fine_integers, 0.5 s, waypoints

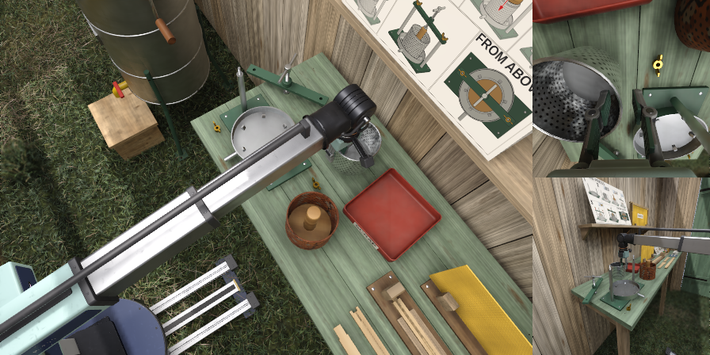R 982 53 96, 0 0 -100, -100 -1 0, 32. Base. Camera 617 -218 1003, 17 32 -93, 86 -52 -2
98222,5276,9612,22306,-22044,-1,3198,0,0,0

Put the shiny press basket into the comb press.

98222,5276,8612,22211,-22177,9,0,-21,-3,2
